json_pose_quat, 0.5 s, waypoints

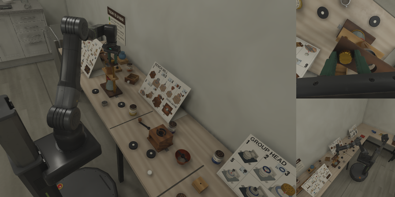R 565 334 312, -1 -1 -100, -48 88 0, 36. Base. Camera -97 -709 982, 55 54 -64, 74 -67 7
{"arm": {"position": [0.565, 0.334, 0.312], "rotation": [0.004, 0.247, -0.969, 0.002], "gripper": 0.036}, "base": [0.000, 0.000, 0.000]}

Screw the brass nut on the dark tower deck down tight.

{"arm": {"rotation": [0.004, 0.245, -0.970, 0.002], "gripper": 0.000}}
